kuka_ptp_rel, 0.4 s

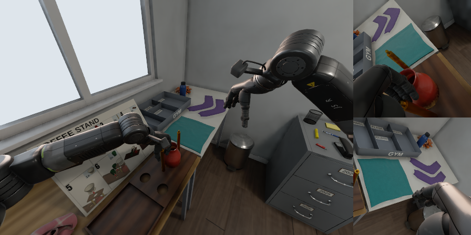R joints 97 57 -55 111 -105 101 -133, 474 -268 1114, 0 0 -100, 100 0 0, 96, tips 15 -12 123, 21 106 124, 4 106 125, -13 107 122, -28 104 102. L joints 85 26 -79 100 65 -67 36, 503 -19 913, -5 -3 -100, -76 65 2, 27, tips 11 -21 125, 21 -63 125, 5 -62 124, -12 -73 122, -28 -75 109. Torso joints 241. Base. Camera 128 -15 1349, 82 -13 -56, -14 -99 1

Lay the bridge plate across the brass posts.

L: GRIP(34.7)
L: SET_thumb({thumb_x 0.3, thumb_y -4.8, thumb_z -0.2})
L: SET_index({index_x 0.0, index_y -5.7, index_z 0.0})
L: SET_middle({middle_x -0.8, middle_y -8.1, middle_z 1.3})
